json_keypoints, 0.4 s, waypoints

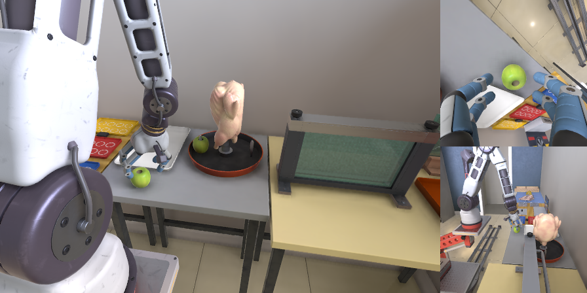R 642 55 80, 12 35 -93, -68 71 18, 68, tips 19 -42 146, 18 42 147, -18 42 146, -18 -43 147. Base. Camera 116 -235 520, 83 11 -55, 15 -99 3
{"arm": {"points": [627.5, 13.1, 191.2, 671.5, 24.2, 71.7, 611.5, 86.7, 87.9], "thumb": [18.6, -42.0, 146.4], "index": [18.4, 42.1, 146.8], "middle": [-18.4, 42.1, 146.4], "ring": [-18.4, -42.6, 146.9]}, "base": [0.0, 0.0, 0.000]}

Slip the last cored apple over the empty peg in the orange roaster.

{"arm": {"points": [631.6, 27.9, 153.1, 671.3, 43.4, 34.7, 619.7, 97.1, 48.6], "thumb": [18.7, -35.3, 146.4], "index": [18.4, 32.4, 145.8], "middle": [-18.4, 32.6, 146.4], "ring": [-18.4, -32.9, 145.9]}, "base": [-0.1, 0.0, 0.000]}
